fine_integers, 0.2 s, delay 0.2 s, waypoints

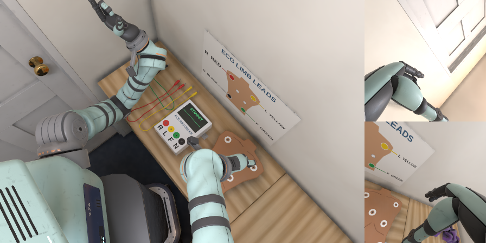R 455 70 343, 0 0 -100, 100 0 0, 81, tips 13 -10 103, 18 89 104, 3 90 105. L 228 448 612, -7 -18 98, 60 -79 -10, 60, tips 13 11 103, 13 -88 104, 5 -37 62. Base. Camera 317 -25 1056, 5 34 -94, 97 -23 -3
45494,6996,34316,22208,22210,10,8060,1261,-1033,10331,1784,8897,10428,339,8962,10529,22766,44835,61170,1658,1994,-24940,6005,1273,1058,10322,1287,-8752,10435,497,-3661,6235,0,0,0

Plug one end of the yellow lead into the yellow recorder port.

45532,6934,34291,22218,22222,-23,8060,1258,-1031,10331,1785,8896,10429,337,8960,10529,37130,38602,56091,-7895,10843,-18042,6012,1268,1028,10333,1365,-8900,10426,497,-3620,6264,-11,-55,-10
